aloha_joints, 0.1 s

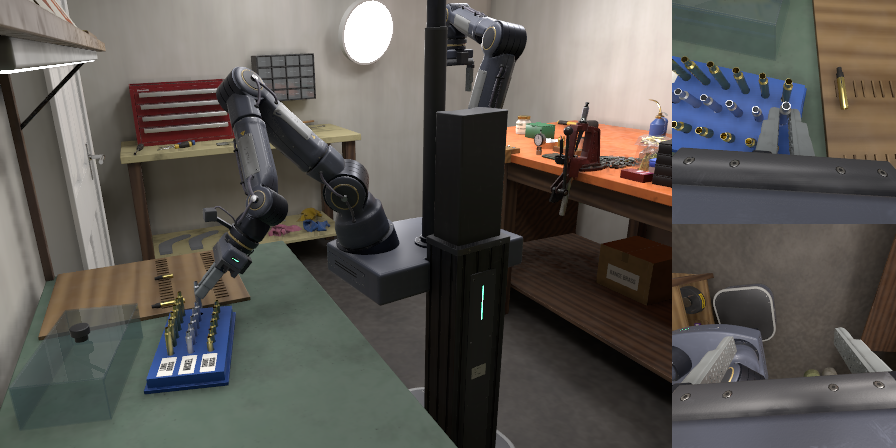R joints 51 -12 38 79 -12 106 -17, 302 -347 408, 0 0 -100, 0 -100 0, 110. L joints 54 27 -78 126 -70 -61 56, -38 612 78, 15 66 -74, 97 -23 0, 10. Torso joints 527. Base. Camera -1065 839 547, 84 -45 -31, -48 -88 -4
[0.940, 0.475, -1.368, 2.201, -1.229, -1.058, 0.980, 0.09, 0.882, -0.217, 0.666, 1.385, -0.216, 1.845, -0.290, 1.00, 0.527, 0.000, 0.000, 0.000]

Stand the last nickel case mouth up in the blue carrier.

[0.979, 0.504, -1.328, 2.217, -1.151, -1.079, 0.941, 0.00, 0.882, -0.217, 0.665, 1.386, -0.216, 1.844, -0.290, 1.00, 0.527, 0.000, 0.000, 0.000]
